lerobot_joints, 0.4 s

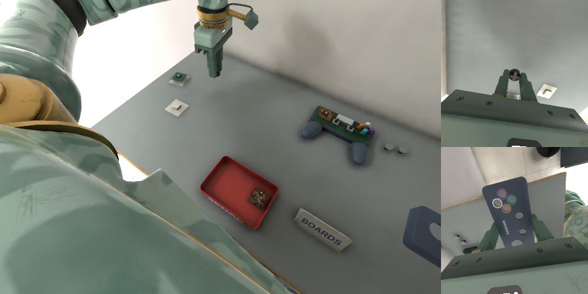R joints 117 54 -95 131 -112 109 -54, 385 -205 106, -1 1 -100, -100 -8 1, 65. L joints 95 68 -79 105 129 -117 3, 481 366 67, 0 -1 -100, -96 -28 0, 23. Torso joints 257. Base. Head 42 58. Camera 151 46 396, 39 35 -85, 67 -74 0
{"right_j1.pos": 117.2, "right_j2.pos": 54.5, "right_j3.pos": -95.4, "right_j4.pos": 130.7, "right_j5.pos": -112.4, "right_j6.pos": 108.8, "right_j7.pos": -54.0, "right_grip.pos": 59, "left_j1.pos": 95.1, "left_j2.pos": 67.6, "left_j3.pos": -78.8, "left_j4.pos": 105.5, "left_j5.pos": 129.0, "left_j6.pos": -117.5, "left_j7.pos": 3.4, "left_grip.pos": 21, "t1.pos": 257.0, "forward.pos": 0.0, "left.pos": 0.0, "turn_left.pos": 0.0, "pan.pos": 42.4, "tilt.pos": 58.3}

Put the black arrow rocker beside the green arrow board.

{"right_j1.pos": 117.3, "right_j2.pos": 54.5, "right_j3.pos": -95.4, "right_j4.pos": 130.6, "right_j5.pos": -112.4, "right_j6.pos": 108.9, "right_j7.pos": -54.0, "right_grip.pos": 50, "left_j1.pos": 92.0, "left_j2.pos": 79.8, "left_j3.pos": -76.3, "left_j4.pos": 103.4, "left_j5.pos": 128.6, "left_j6.pos": -116.1, "left_j7.pos": -8.3, "left_grip.pos": 15, "t1.pos": 257.0, "forward.pos": 0.0, "left.pos": 0.0, "turn_left.pos": 0.0, "pan.pos": 42.3, "tilt.pos": 58.3}
